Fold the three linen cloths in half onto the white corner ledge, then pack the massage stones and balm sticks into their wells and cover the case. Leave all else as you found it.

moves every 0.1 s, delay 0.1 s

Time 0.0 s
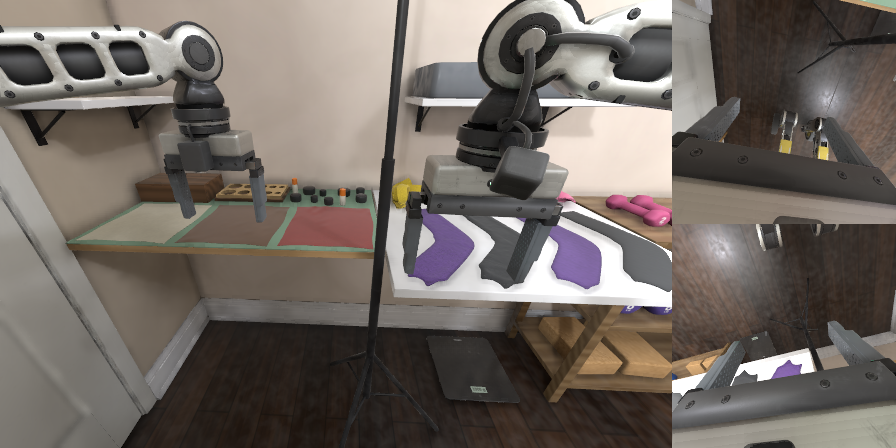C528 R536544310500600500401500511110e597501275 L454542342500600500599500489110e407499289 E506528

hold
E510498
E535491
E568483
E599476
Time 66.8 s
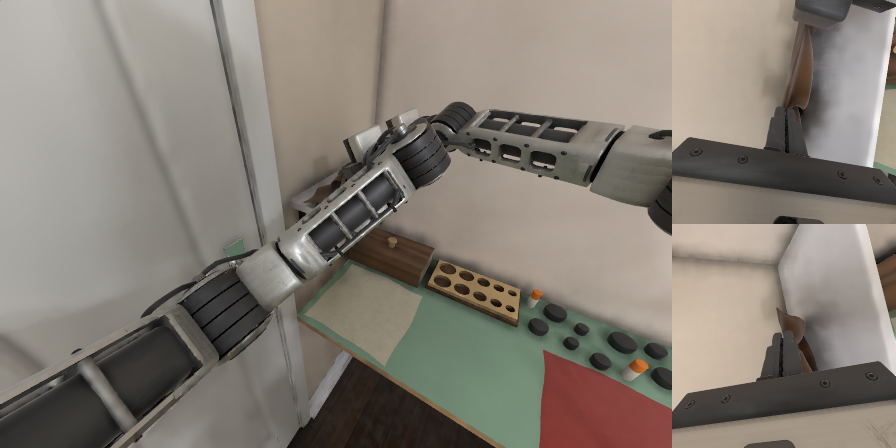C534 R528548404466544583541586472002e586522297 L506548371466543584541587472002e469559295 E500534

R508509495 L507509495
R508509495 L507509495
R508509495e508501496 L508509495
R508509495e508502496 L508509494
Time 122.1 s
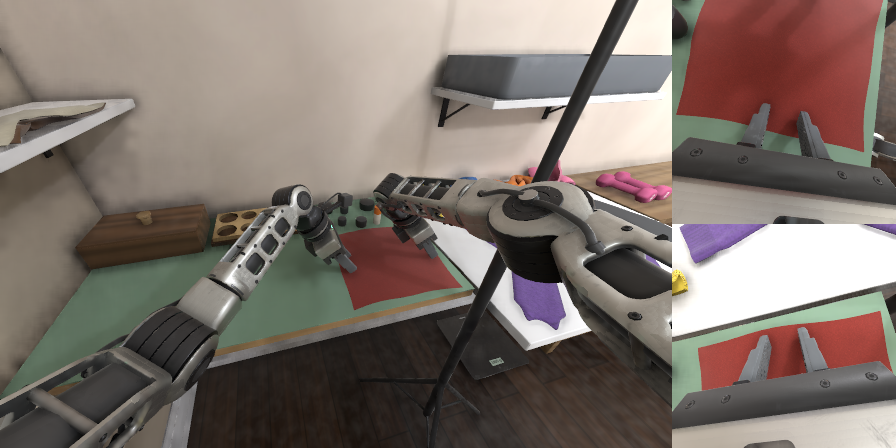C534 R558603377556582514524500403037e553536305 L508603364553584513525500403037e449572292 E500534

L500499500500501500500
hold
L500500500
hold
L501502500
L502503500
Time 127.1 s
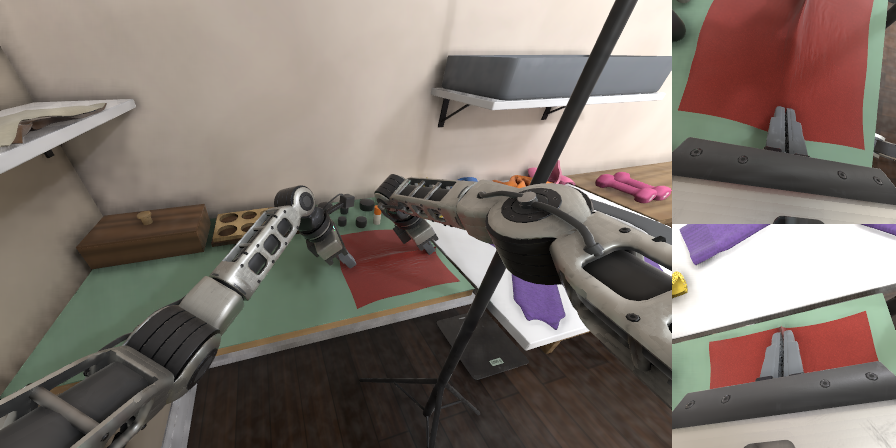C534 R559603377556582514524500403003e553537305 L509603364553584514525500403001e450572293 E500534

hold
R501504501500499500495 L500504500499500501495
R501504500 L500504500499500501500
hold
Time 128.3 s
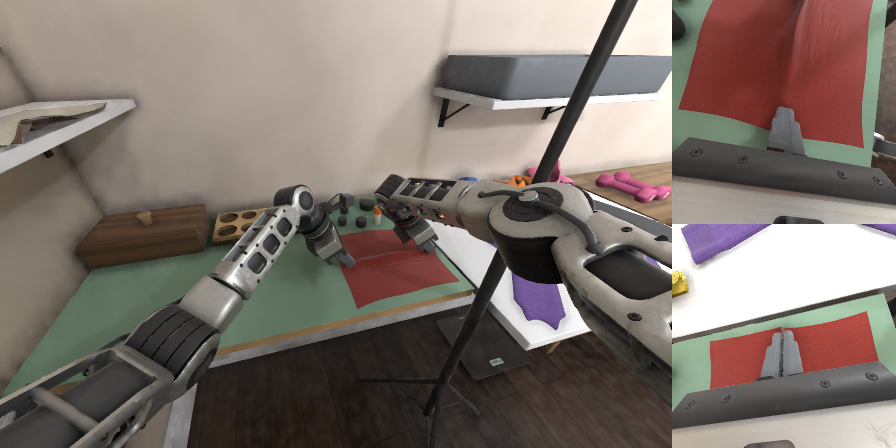C534 R559603377556582514525500403002e553536305 L508602364553584513524500403000e449572293 E500534

L498496499
L499497500
hold
hold
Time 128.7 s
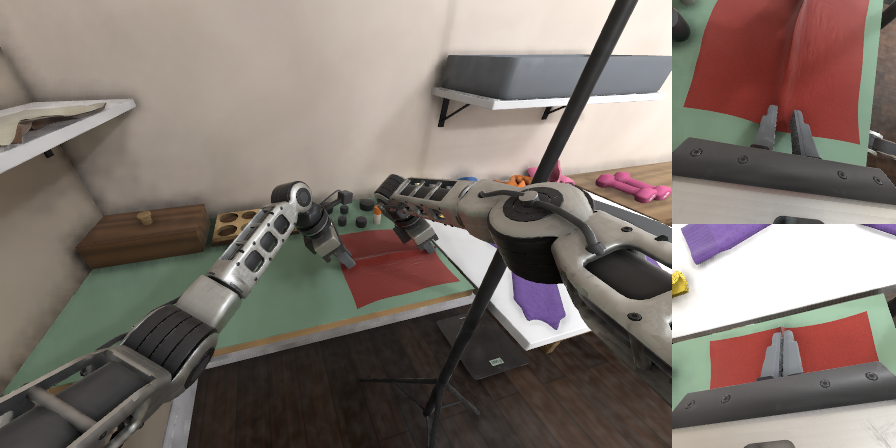C534 R559603377556582514525500403002e553536305 L507601364553584513524500403040e449572293 E500534

hold
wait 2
L501503501
L503508502
L504510502
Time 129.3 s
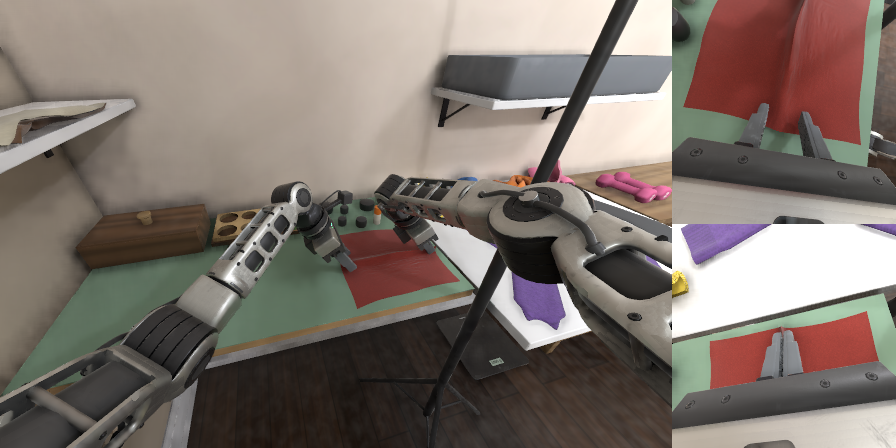C534 R559603377556582514525500403002e553536305 L508602364553584513524500403040e450571293 E500534

L504508501
L503507501
hold
L502506501
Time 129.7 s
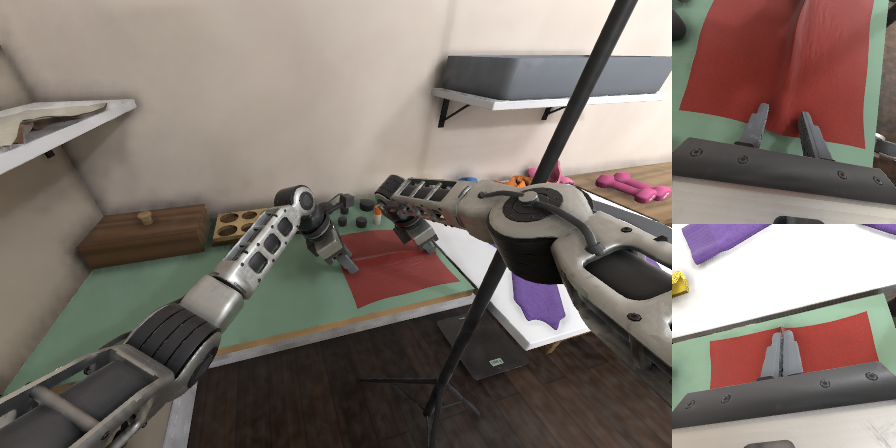C534 R559603377556582515525501403002e553537305 L508603365553584513524500403040e450571293 E500534

L502505500
hold
L501505500
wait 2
L502504500500500500493
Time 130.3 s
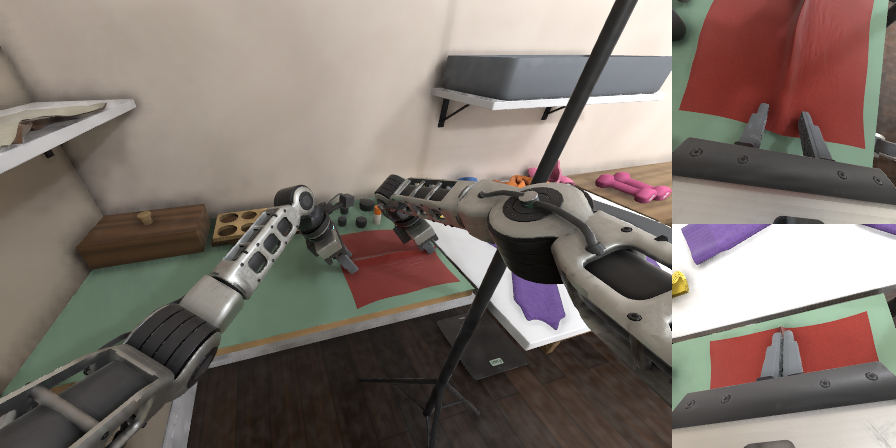C534 R559603377556582515525500403002e553537305 L508603365553584513524500403040e450571293 E500534

hold
hold
hold
L501505501500500500497
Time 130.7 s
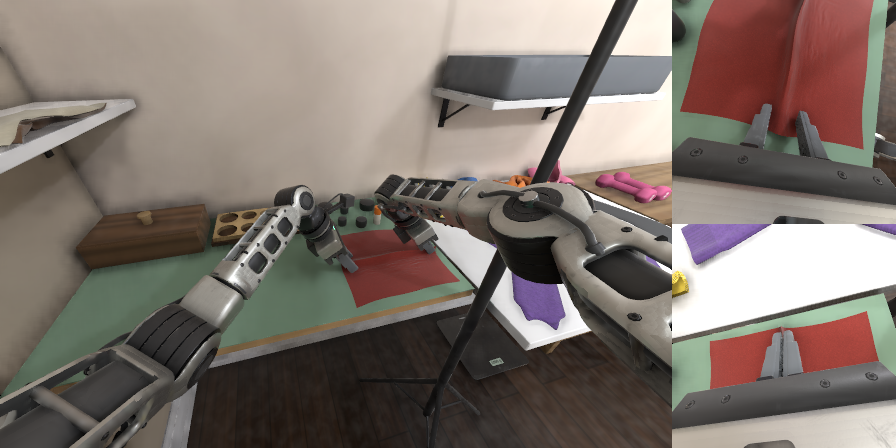C534 R559603377556582515525500403002e553536305 L509603364553584513524500403031e450571293 E500534

L501505501500500500497
hold
hold
L500505501500499501493
hold
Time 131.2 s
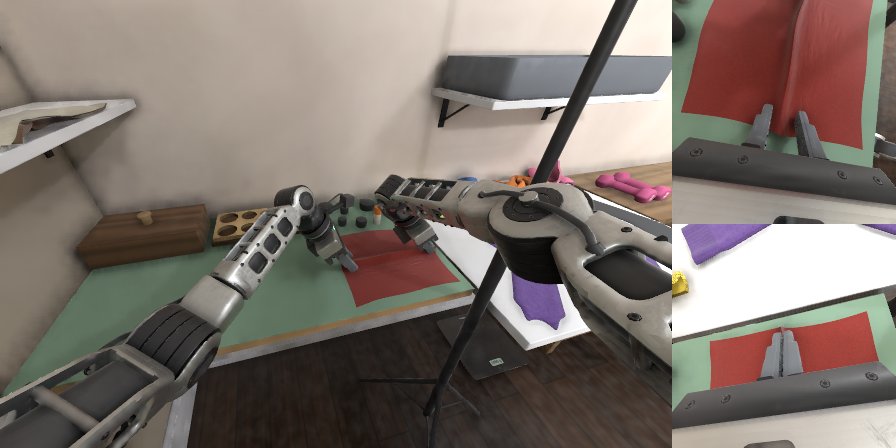C534 R559603377556582515525501403002e553537305 L509603365553584513524500403024e450571293 E500534

hold
hold
L500505500500500500497
hold
hold
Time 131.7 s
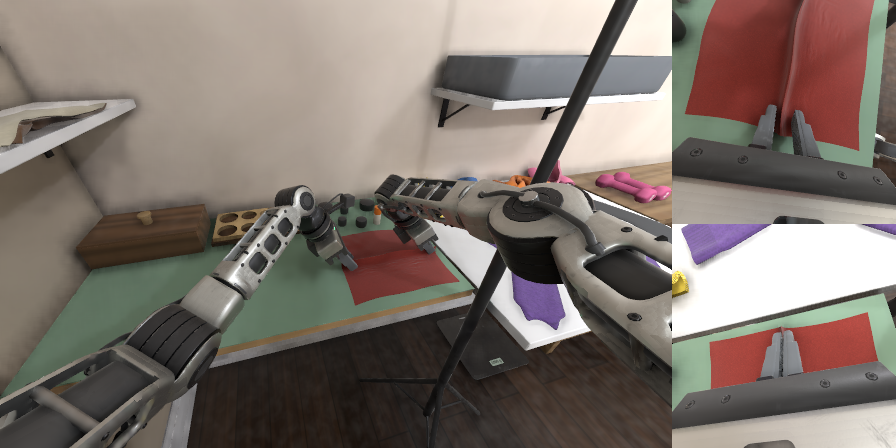C534 R559603377556582515525500403002e553537305 L509603364553583514524500403022e450572293 E500534

hold
L500505501499500501494
hold
hold
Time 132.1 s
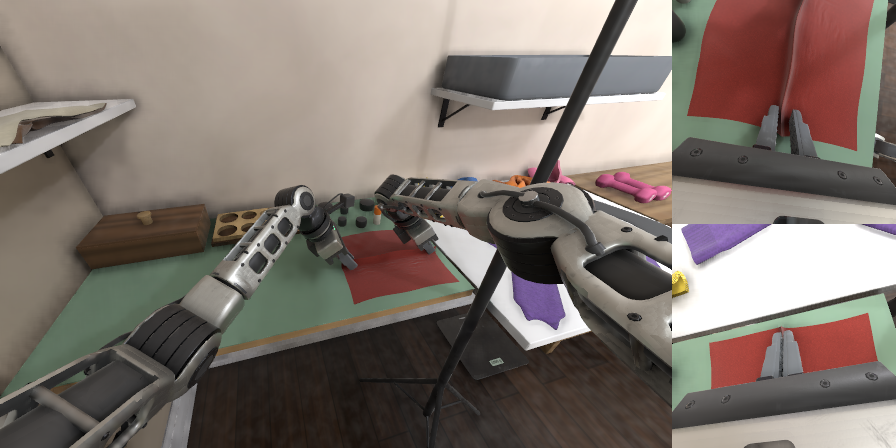C534 R559603377556582515525501403002e553537305 L509603365553584513524500403016e450571293 E500534

hold
L500504500500500500495
hold
hold
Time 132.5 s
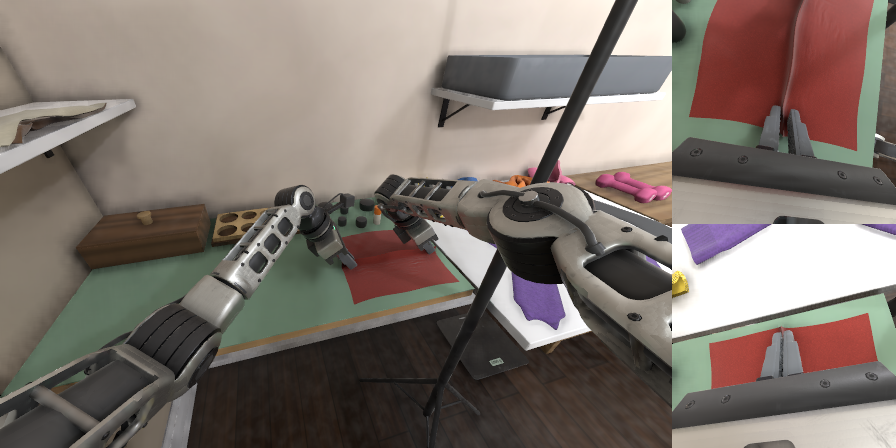C534 R559603377556582514525500403002e553536305 L509603365554583513524500403012e450571293 E500534

hold
L500505500500500501497
hold
hold
hold
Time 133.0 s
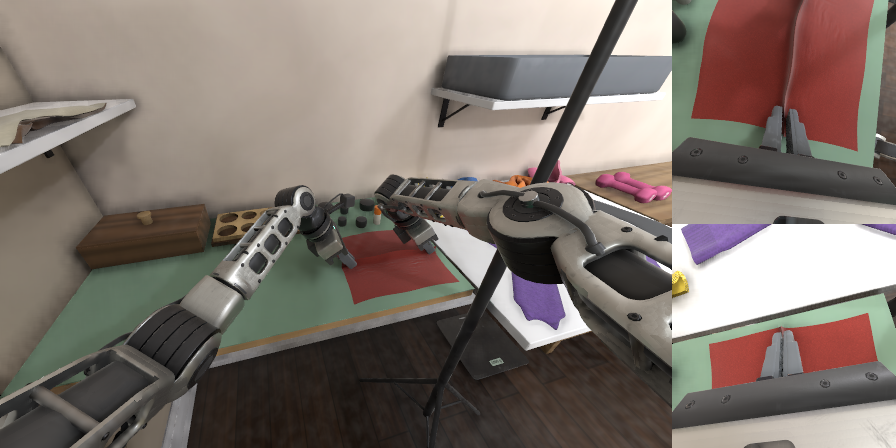C534 R559603377556582515525500403002e553537305 L509603365553584514524501403008e450571293 E500534

L500504500499500500497
hold
L500505500499500501505
hold
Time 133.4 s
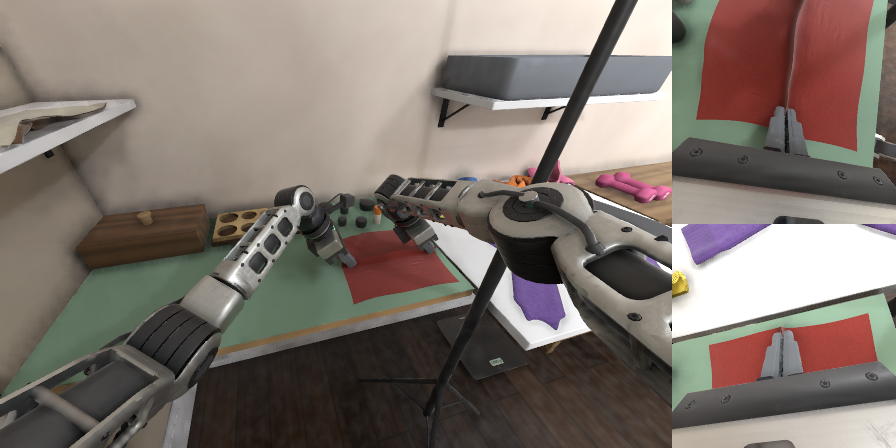C534 R559603377556582515525500403002e553537305 L509603365553584513524500403002e450571293 E500534

L500504500500500501495
hold
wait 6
R501503500 L500503500
R501498500e499497500 L500499500e500496499
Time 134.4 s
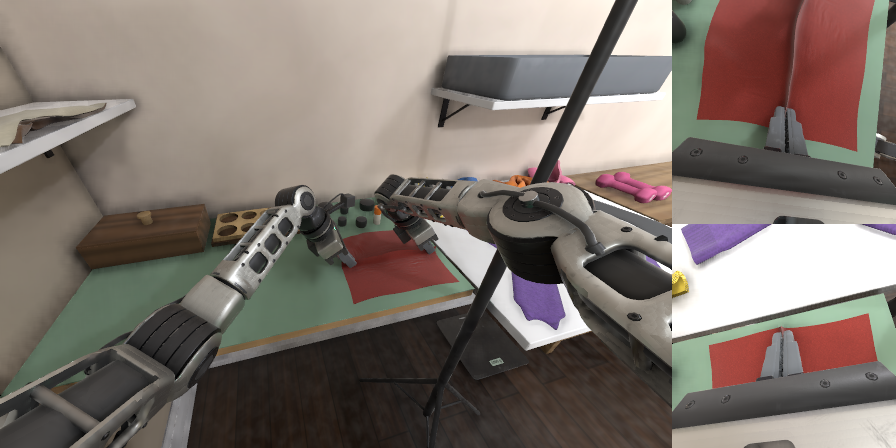C534 R559603377556582515525500403002e553536305 L509603365553584514524501403002e450571293 E500534

R501492500e498491500 L500493500e500489499
R500484500e498484500 L500484500e500483499
R500478500e500479500 L500478499e500480500
R500474500e502476500 L500474500e499478501
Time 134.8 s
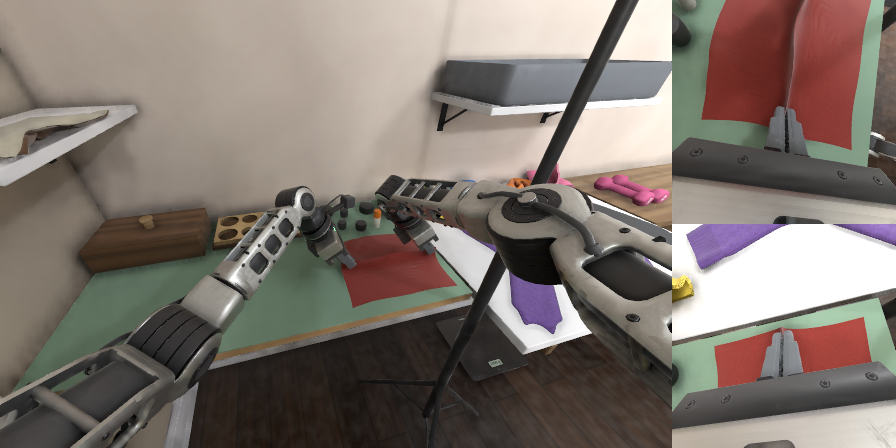C534 R559603377556582514525500403002e553535305 L509604364553584513524500403002e450570293 E500534

R500476500e501478500 L500476500e499479501
R500480500e500480500 L500480500e500481500
R500483499e499482500 L500483500e500482499
R500481500e500482500 L500482500e500481499
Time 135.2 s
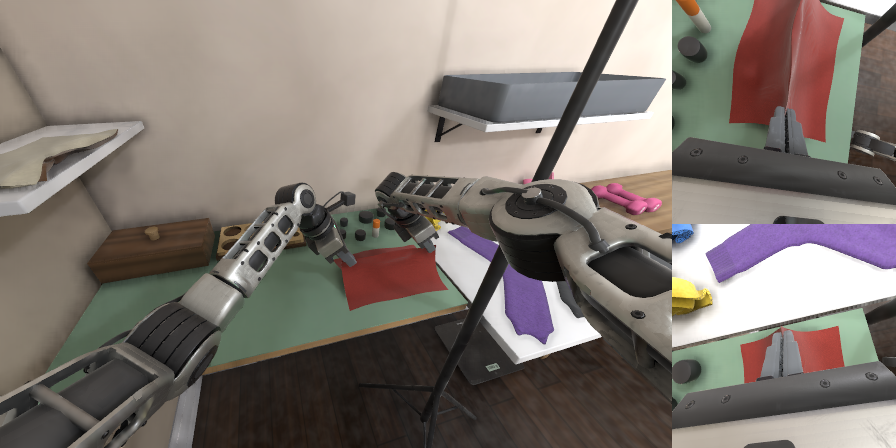C534 R559602377556582514525500403002e554534305 L509602364553584513524500403002e450570293 E500534

R500480500e500481500 L500480500e500480500
R501481500e500481500 L500481500e500481500
R501482500e499482500 L500482500e500482499
R500481500e499481500 L500481500e500481499
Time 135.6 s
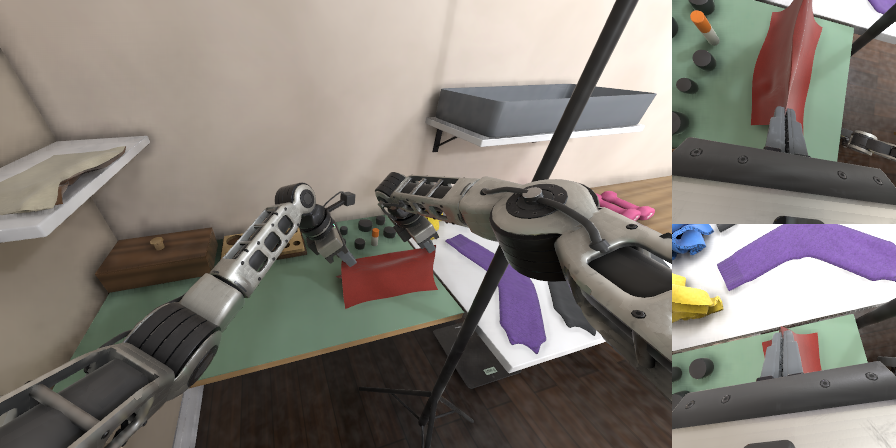C534 R559602377556582514525500403002e554536305 L509602364553584513524500403002e450571293 E500534

R500480499e499480500 L500480500e500480500
R500480499e500480500 L500480500e500480500
R500481500e499482500 L500481500e500481500
R500482500e499483500 L500482500e500481500
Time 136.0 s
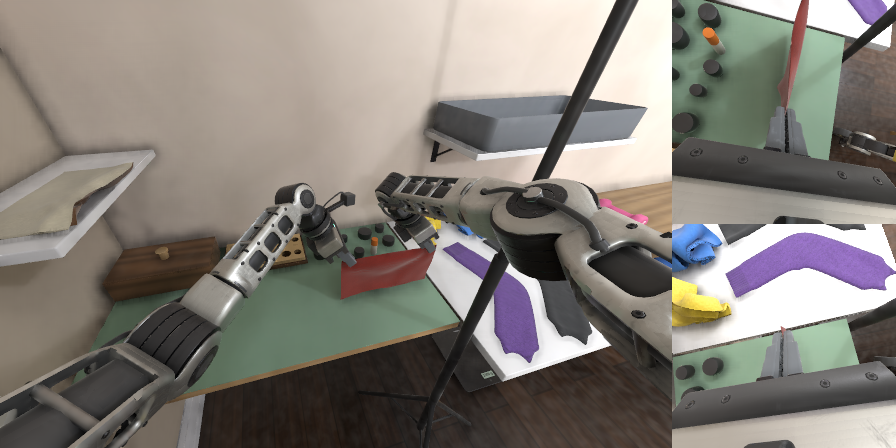C534 R559602377556582514525500403002e554534305 L509602364553584513524500403002e450570293 E500534

R500481500e499481500 L500481500e499481500
R500482500e499482500 L500482500e500482499
R500482500e499482500 L500481500e500482499
R500484500e499483500 L500484500e500482499
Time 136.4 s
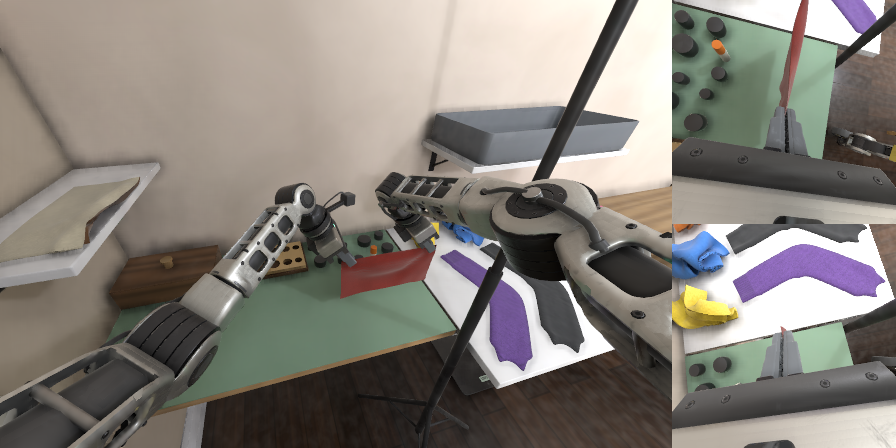C534 R559602377556582514525500403002e554536305 L509602364553584513524500403002e450571293 E500534

R500488500e497487500 L500488500e500483499
R500494500 Le500491499
L500499500
R500500500
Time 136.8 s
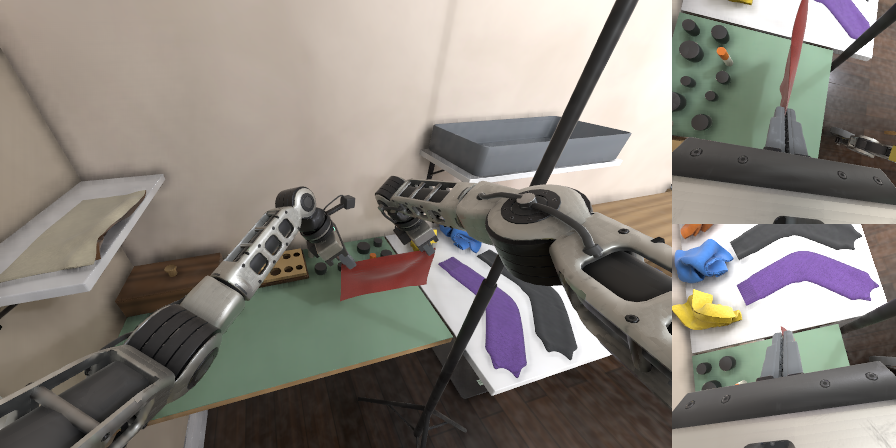C534 R559604377556582514525500403002e553537305 L509605364553584513524500403002e450572293 E500534

hold
hold
hold
hold
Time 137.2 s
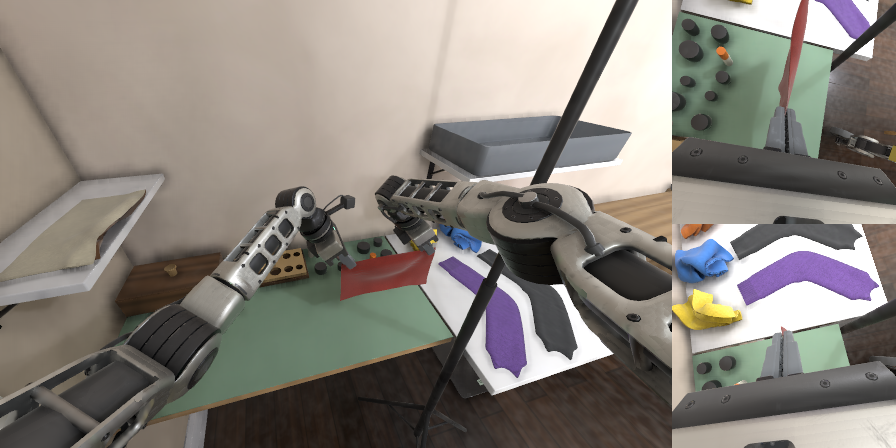C534 R559604377556582514525500403002e553537305 L509604364553584513524500403002e450571293 E500534

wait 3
B500500504
B500500517
B500500534
R498499500 L498500500500499499500 B500500549
R497500500 B500500560
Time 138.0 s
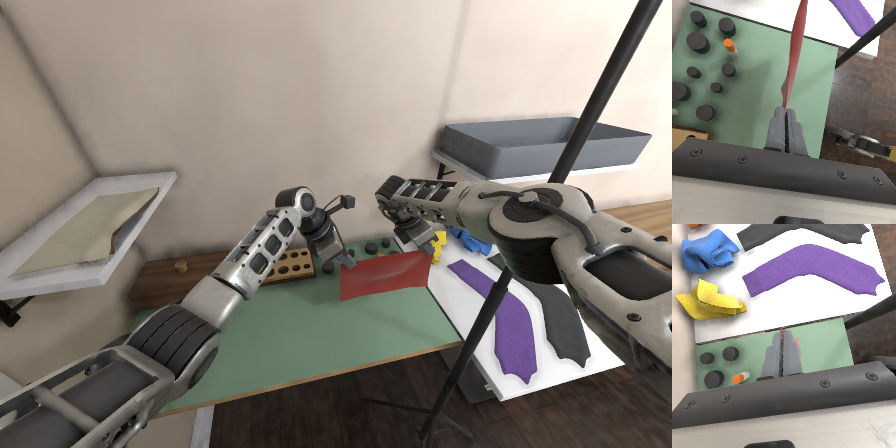C534 R559604377556582514525500403002e551537306 L508604364553584513524500403002e448572291 E500534

R498500501 L499500500 B500500565
L499500500 B500500564
B500500557
B500500546
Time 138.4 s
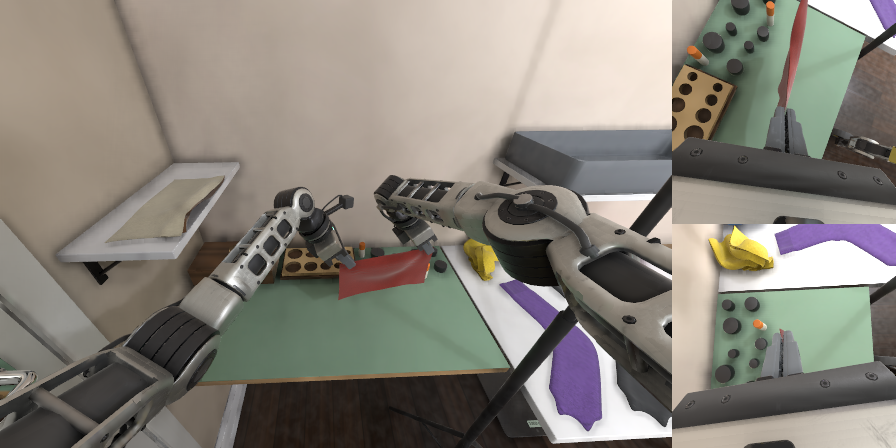C534 R559604377556582514525500403002e550537306 L508604364553584514525500403002e448572291 E500534

B500500531
R502500500 L502500500 B500500514
R503500499 L503500500
L502499500500500501500
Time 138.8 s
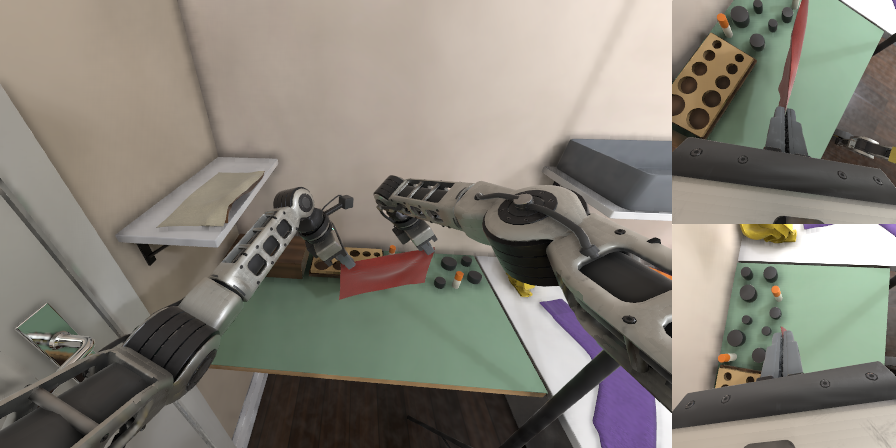C534 R559604377556582514524500403002e553537305 L509604364553583514525500403002e450572292 E500534

hold
hold
hold
hold
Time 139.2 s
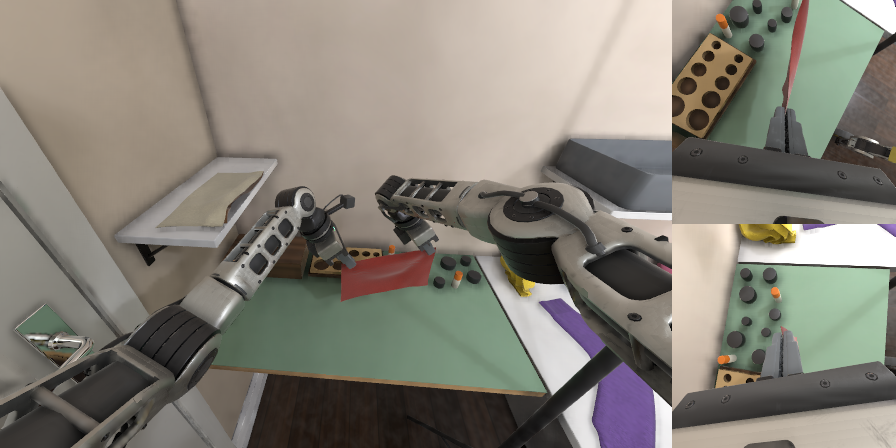C534 R559604377556582514525500403002e553536305 L509604364553584514525500403002e450572292 E500534

hold
hold
hold
hold
